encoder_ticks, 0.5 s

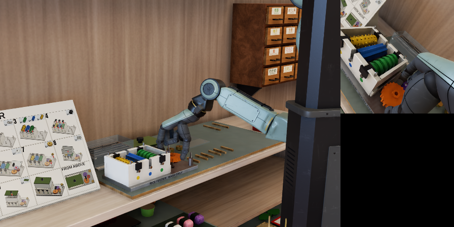R joints -45 -9 121 12 -76 -8, 328 340 73, -10 6 -99, 57 82 0, 33, tips 19 20 148, 20 91 150, 8 54 76, -13 52 67. Torso joints 701. Base. Camera -1117 628 579, 95 -18 -24, -19 -98 1
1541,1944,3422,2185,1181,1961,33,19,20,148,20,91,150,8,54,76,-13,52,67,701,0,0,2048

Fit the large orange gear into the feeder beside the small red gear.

1542,1938,3415,2191,1203,1957,18,20,33,147,21,78,148,8,54,76,-13,52,67,701,0,0,2048
